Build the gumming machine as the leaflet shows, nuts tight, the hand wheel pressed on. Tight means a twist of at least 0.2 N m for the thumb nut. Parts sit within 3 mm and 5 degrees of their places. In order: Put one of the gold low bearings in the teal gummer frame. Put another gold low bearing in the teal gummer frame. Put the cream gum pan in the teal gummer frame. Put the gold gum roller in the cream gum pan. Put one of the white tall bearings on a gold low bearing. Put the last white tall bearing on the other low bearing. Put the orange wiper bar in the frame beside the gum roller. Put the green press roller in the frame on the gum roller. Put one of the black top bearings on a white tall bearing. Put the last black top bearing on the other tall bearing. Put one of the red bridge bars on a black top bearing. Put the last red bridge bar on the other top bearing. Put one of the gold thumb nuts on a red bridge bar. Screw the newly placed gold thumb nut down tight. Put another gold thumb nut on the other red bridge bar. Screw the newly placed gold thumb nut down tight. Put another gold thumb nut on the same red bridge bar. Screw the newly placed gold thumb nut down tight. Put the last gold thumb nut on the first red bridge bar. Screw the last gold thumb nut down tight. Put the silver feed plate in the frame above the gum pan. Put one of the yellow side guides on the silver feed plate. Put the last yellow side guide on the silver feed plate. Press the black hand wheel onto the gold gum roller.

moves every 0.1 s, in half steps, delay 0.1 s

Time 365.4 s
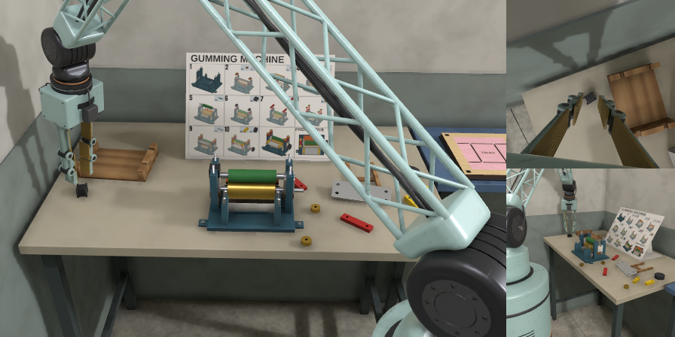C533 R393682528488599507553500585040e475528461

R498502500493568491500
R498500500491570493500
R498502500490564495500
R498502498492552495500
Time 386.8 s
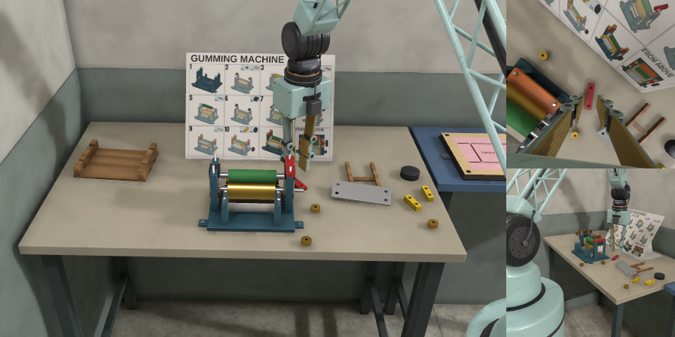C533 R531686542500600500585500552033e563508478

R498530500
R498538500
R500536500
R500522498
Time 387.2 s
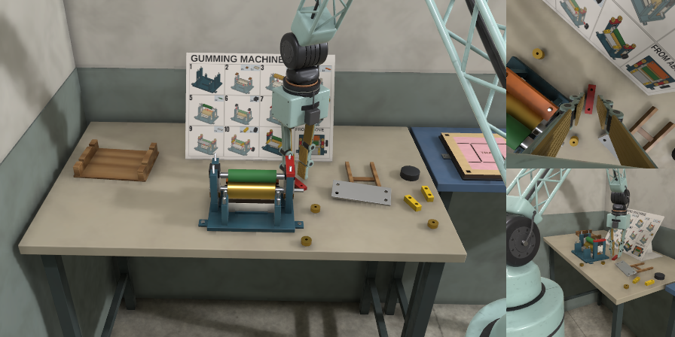C533 R531693542500600500585500552033e561511481

R500510498
R500504500
R500502500500500500477
R500500500
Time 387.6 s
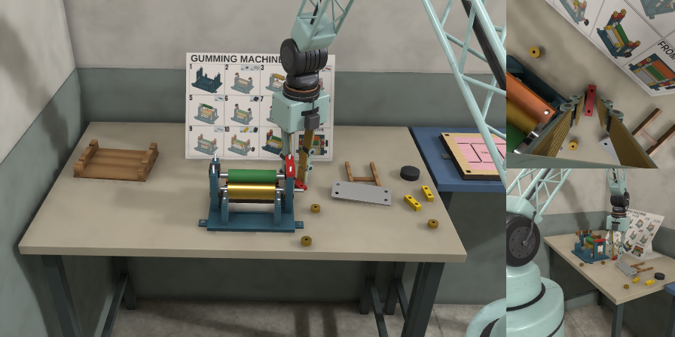C533 R531695542500600500585500552033e560513483

hold
hold
hold
hold
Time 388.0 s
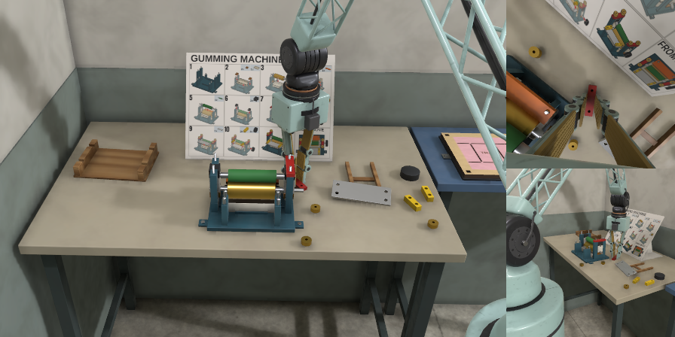C533 R531695542500600500585500552019e560513483

hold
R500494500
R500484500
R500462500
R500438500
R500414500
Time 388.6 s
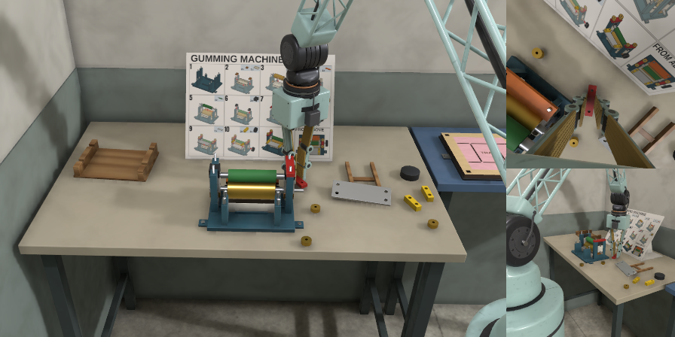C533 R531691542500600500585500552019e562511480

R496400498
R481394490498506498500
R461392481498514498500
R430396468498522498500
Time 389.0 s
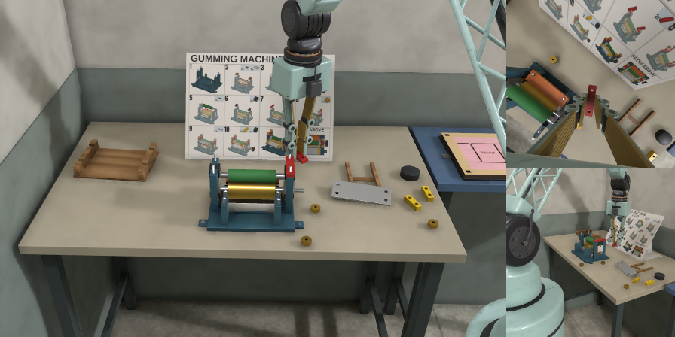C533 R529670541500600501586500551019e566499469

R406404454498528500500
R390422445498532500500
R384444442498536502500
R380472442498536502500
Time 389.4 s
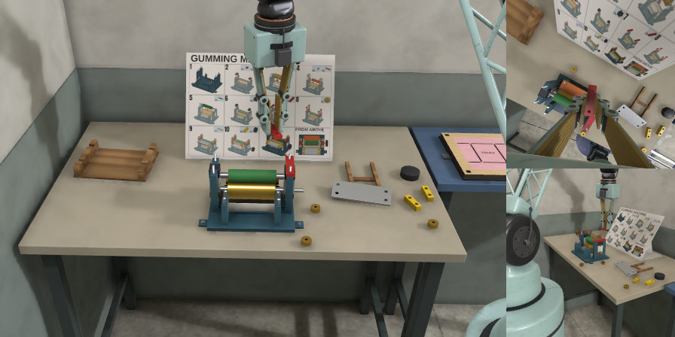C533 R511649532501600501595499532019e561491454

R384492442498536504500
R398510449498532504500
R419522459498524504500
R448542474498516504500
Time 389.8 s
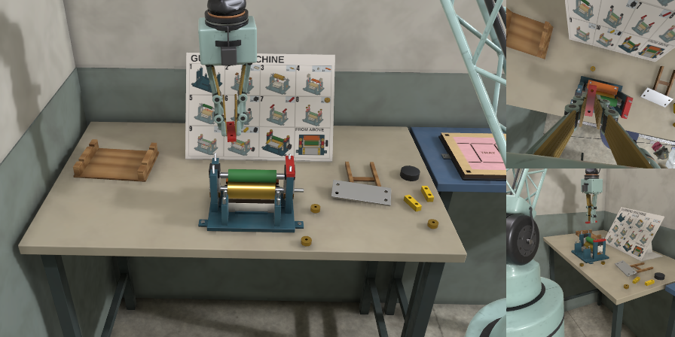C533 R487645520502600501600498506019e550493447

R475552488500508504500
R490548497
R496534498
R500518498
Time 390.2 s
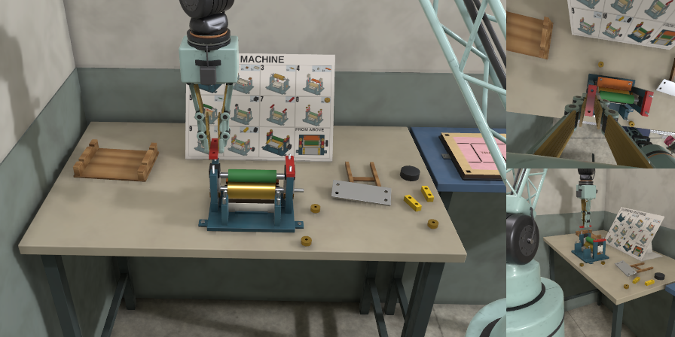C533 R479655516501600500600499498019e543497449

R500510500
hold
hold
R500502500
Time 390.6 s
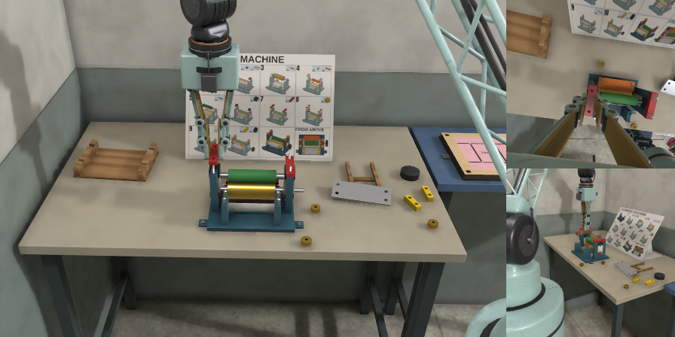C533 R479658516500600500600500498019e542498450

hold
hold
hold
hold
R498504500
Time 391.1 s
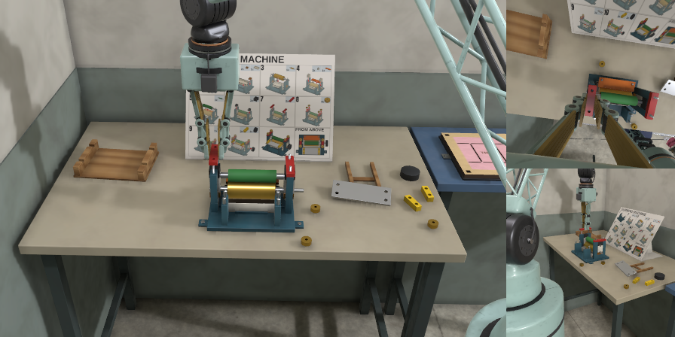C533 R479658516500600500600500498019e542498450

R498508498
R498510500
R502510500
R502510500
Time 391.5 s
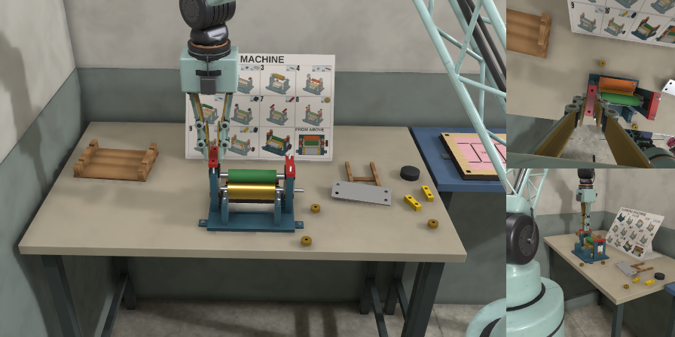C533 R479660516500600500600500498019e541499451

R500508500
R500508502
R500508500
R500508500
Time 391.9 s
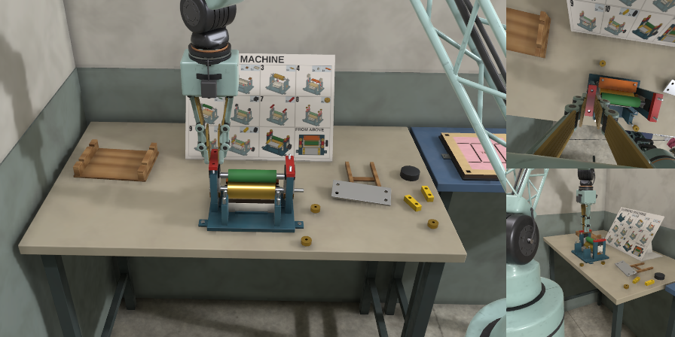C533 R479662516500600500600500498019e541500452

R500508500
R500510500
R500510500
R500508500
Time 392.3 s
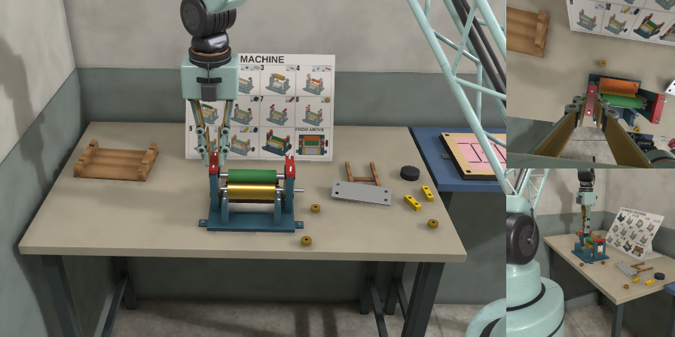C533 R479664516500600500600500498019e540501452

R500508500
R500506498
hold
R500502500500502500500
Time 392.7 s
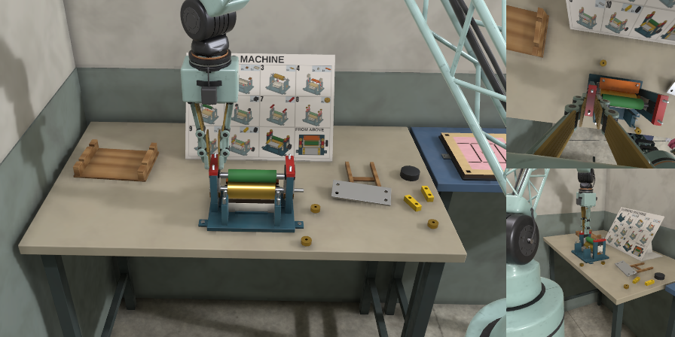C533 R479665516500600500600500498019e540501453

hold
R500502500500500500510
R500502500500500500509
hold
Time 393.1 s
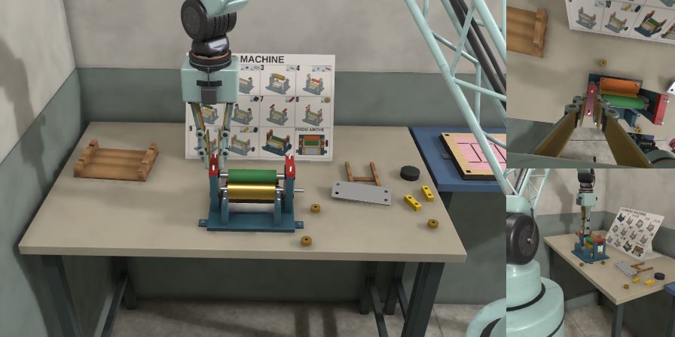C533 R479665516500600500600500498022e540501453

hold
hold
R500494500
R500486500500498500500
R502468504500490500500
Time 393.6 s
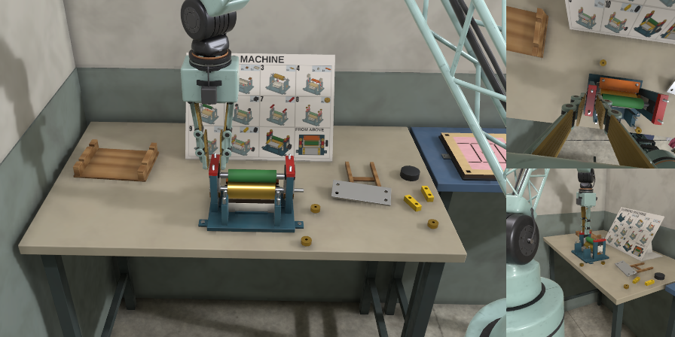C533 R479665516500600500600500498028e540501453

R503450508500478500503
R507450517500460500500
R506468525498444500500
R508488529498434500500
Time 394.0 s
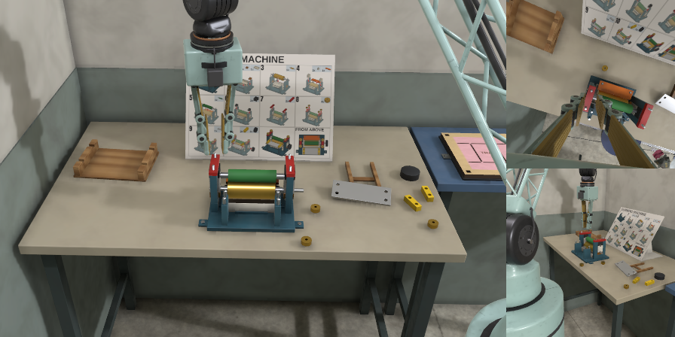C533 R480655519500600500598500521031e543498451

R509498531500428500500
R511500531502426500500
R509502531500424498503
R509500531500424500500
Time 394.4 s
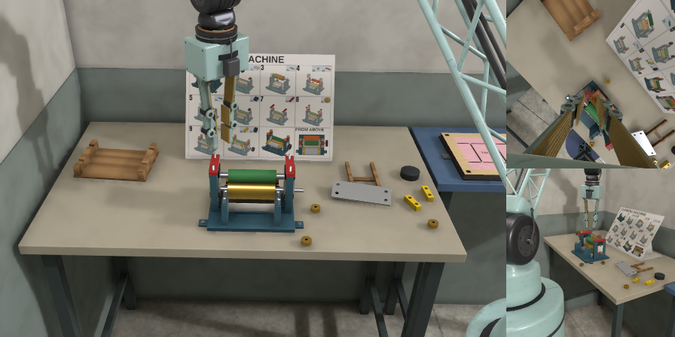C533 R482654525500600500572500570033e545499454

R509500533502426500500
R511500531502426500500
R509500531502424500500
R509504531502424500500
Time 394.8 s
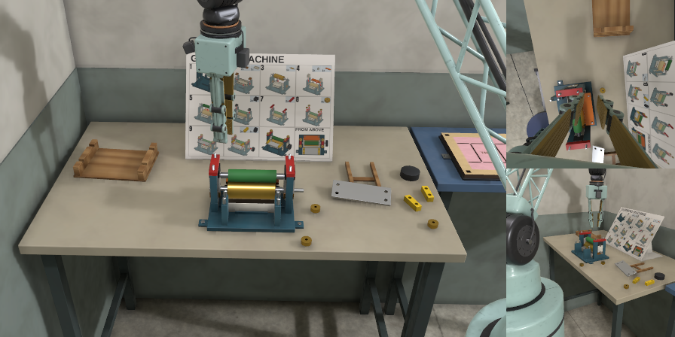C533 R484654532500600500521500598034e546501458

R509510531500426500504
R509530531500426500500
R509552531502426500500
R510576527502434500500
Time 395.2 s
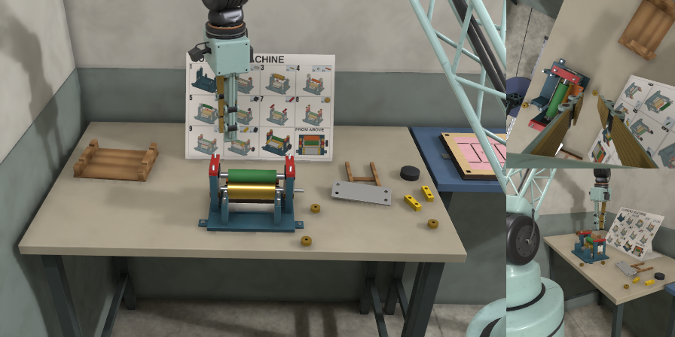C533 R487659539500600499464501593038e546505463

R508596523502444500500
R505596516502462502500
R503580508502480502500
R502554502502492500500
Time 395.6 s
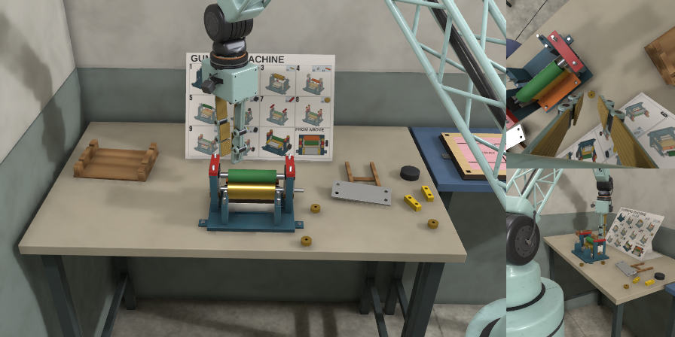C533 R488679544500600499432501574038e541515473

R500530500
R500508500
R500500500
hold
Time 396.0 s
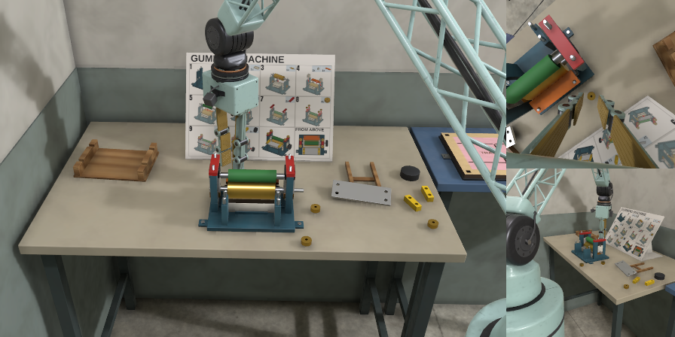C533 R488684544500600499431501572038e539519476

hold
hold
R500500500500494500500
R498500500500486500500
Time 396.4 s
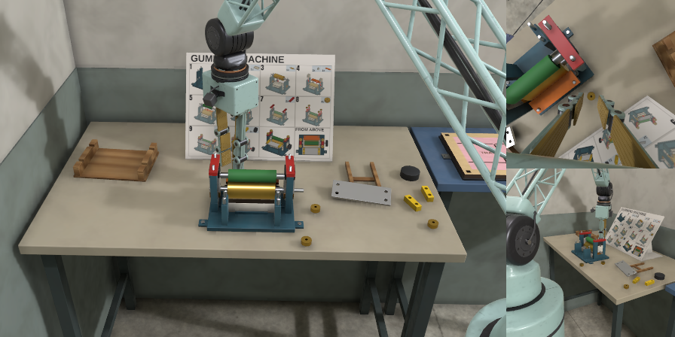C533 R488684544500600500430500572038e539519475

R496500500500476500500
R496502500500466500500
R498508500502470500500
R500516500502482502500
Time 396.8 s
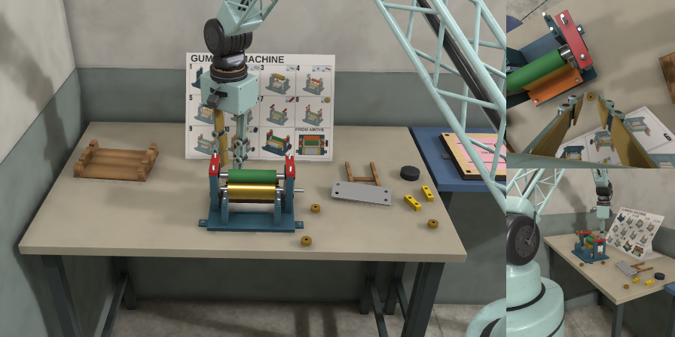C533 R487685544500600500417500556038e539519475

R500532498
R500548500
R500542500
R500524502500500500477
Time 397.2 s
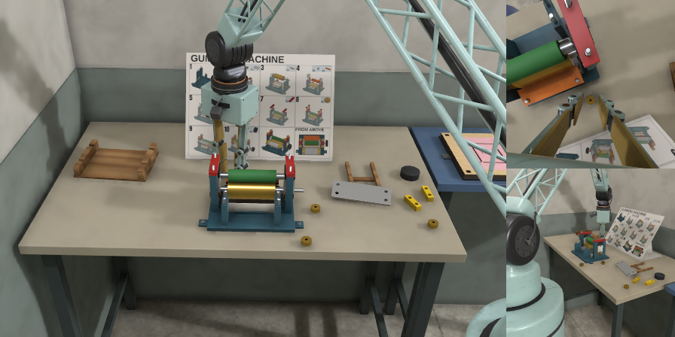C533 R487693544500600500414500552038e537522478

R500508500
hold
hold
hold
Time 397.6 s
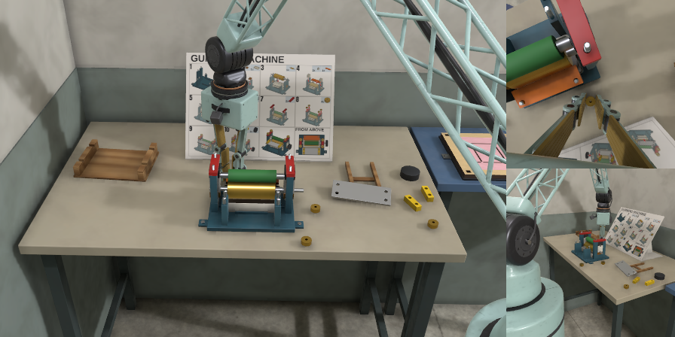C533 R487695544500600500414500552023e536524479

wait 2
R500496500
R496488500500498500500
R480468500500490500500
R462446499500480500500
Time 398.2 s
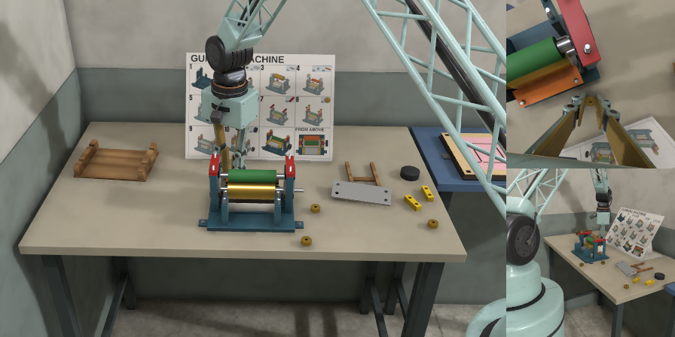C533 R487694544499600500414499551023e537524478

R440424493500466498500
R425408486500450500500
R434402470500440500500
R459402458500434500500
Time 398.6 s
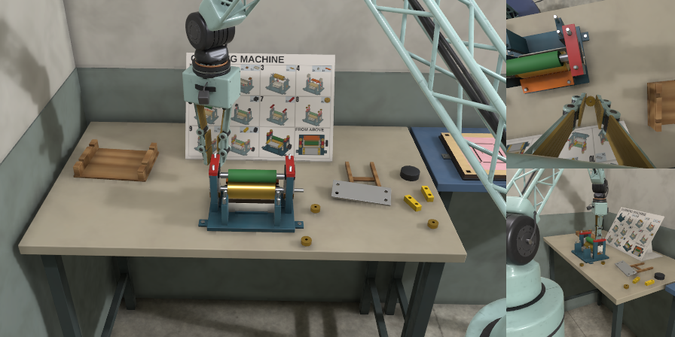C533 R475678542500600500404500527023e534519471

R493406445498432502500
R524416436498436500500
R541440439496448500500
R547462448496460500500
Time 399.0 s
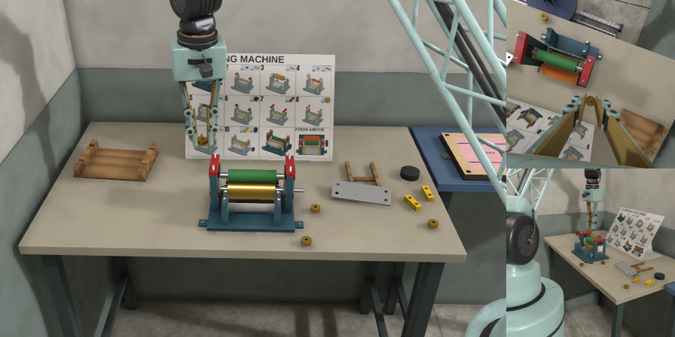C533 R472658531499600502403500477023e538506458

R535490469496476498500
R517506485496490498500
R506522497
R504528500
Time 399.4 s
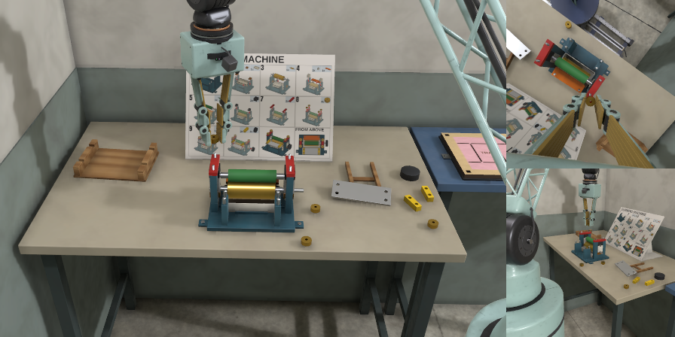C533 R479653523499600501410499457023e544498452

R500520502
R500510500
hold
hold
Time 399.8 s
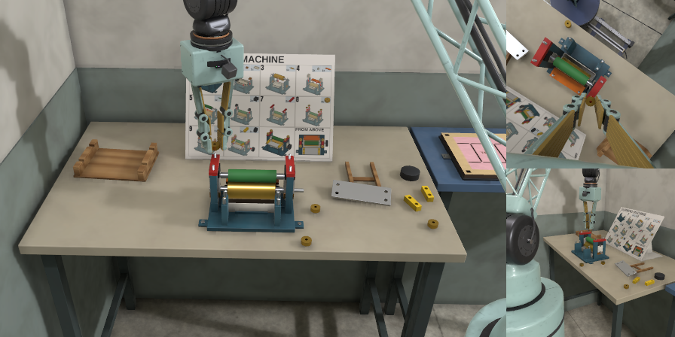C533 R479657523500600500410500457023e543501454

R500500500
hold
hold
R500504500
R500508500
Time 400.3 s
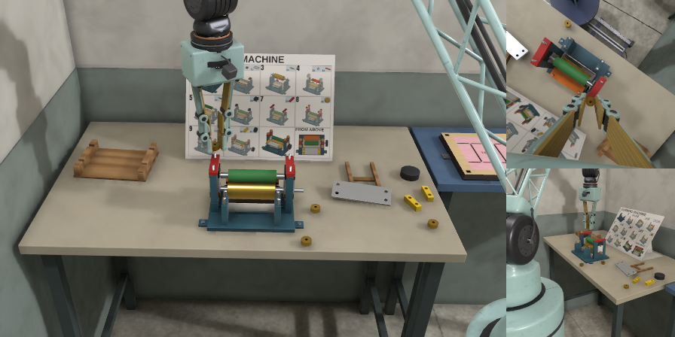C533 R479657523499600500410499457023e543500454

R500510500
R500510498500498500500
R500510498
R500510500
